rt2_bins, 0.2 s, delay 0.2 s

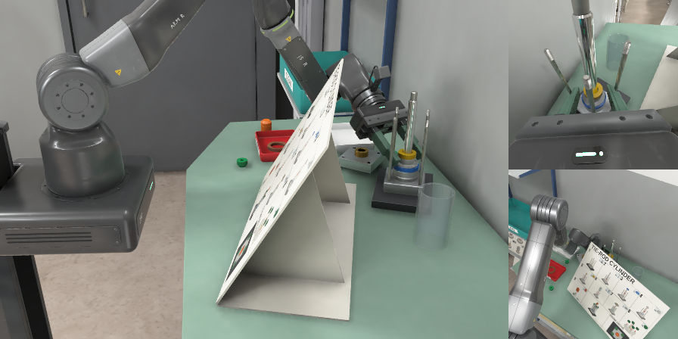R 682 11 84, 39 -78 -50, -89 -45 0, 51. Base. Camera 373 -956 531, 1 90 -44, 100 -2 -2

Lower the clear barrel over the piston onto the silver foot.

0 122 139 131 128 128 128 136 128 128 128
